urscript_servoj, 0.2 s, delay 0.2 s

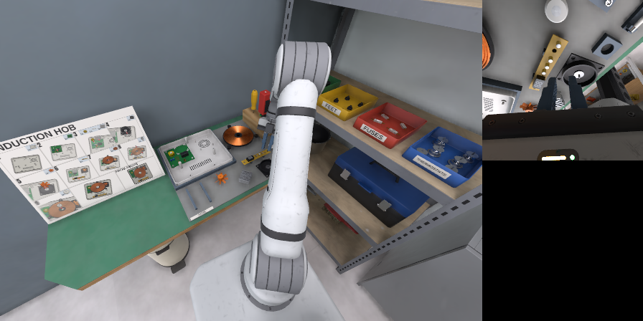R joints 32 35 96 8 72 15, 484 -228 77, -26 31 -92, -77 -64 0, 18. Torso joints 419. Base. Camera -5 118 648, 60 -27 -75, -41 -91 0
servoj([0.5533, 0.6113, 1.6736, 0.1356, 1.2541, 0.2601])
rq_move(213)
set_torso([0.419])
set_base([0.000, 0.000, 0.0000])

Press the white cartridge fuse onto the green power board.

servoj([0.7258, 0.6497, 1.6201, 0.2120, 1.3143, 0.3718])
set_base([0.000, 0.000, 0.0001])
